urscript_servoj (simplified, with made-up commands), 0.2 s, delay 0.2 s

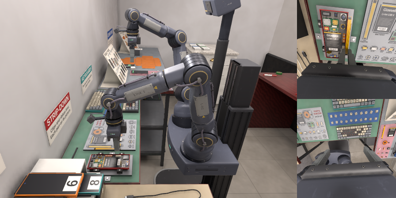R joints -12 11 16 62 -23 114 20, 395 -206 325, 0 0 -100, 0 -100 0, 110. L joints -11 19 -13 95 -17 70 5, 443 263 65, -5 0 -100, -1 -100 0, 8. Torso joints 373. Base. Camera 355 907 604, -5 -90 -44, -100 4 3
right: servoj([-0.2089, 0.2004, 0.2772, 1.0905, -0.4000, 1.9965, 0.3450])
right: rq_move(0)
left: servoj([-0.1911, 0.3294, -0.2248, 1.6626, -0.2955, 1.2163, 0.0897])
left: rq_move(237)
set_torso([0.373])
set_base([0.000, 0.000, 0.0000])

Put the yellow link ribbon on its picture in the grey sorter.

right: servoj([-0.2084, 0.1989, 0.2771, 1.0929, -0.3991, 1.9955, 0.3451])
left: servoj([-0.2687, 0.4902, -0.1992, 1.5487, -0.2659, 1.2058, 0.1969])
left: rq_move(243)
set_base([0.000, 0.000, 0.0001])
